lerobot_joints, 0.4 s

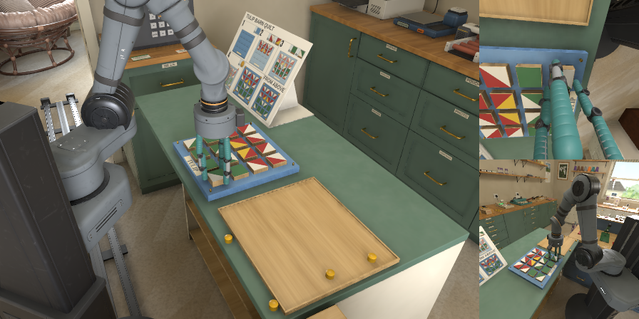R joints 2 62 13 138 -9 34 14, 324 -221 42, 0 0 -100, -100 -6 0, 54. Torso joints 733. Base. Camera -411 -568 671, 76 29 -58, 36 -93 0
{"j1.pos": 1.5, "j2.pos": 62.3, "j3.pos": 12.5, "j4.pos": 138.0, "j5.pos": -8.6, "j6.pos": 34.0, "j7.pos": 13.6, "grip.pos": 42, "t1.pos": 732.8, "forward.pos": 0.0, "left.pos": 0.0, "turn_left.pos": 0.0}

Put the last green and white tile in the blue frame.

{"j1.pos": 1.5, "j2.pos": 62.3, "j3.pos": 13.0, "j4.pos": 138.2, "j5.pos": -8.4, "j6.pos": 33.4, "j7.pos": 13.9, "grip.pos": 35, "t1.pos": 732.7, "forward.pos": 0.1, "left.pos": 0.1, "turn_left.pos": 0.0}
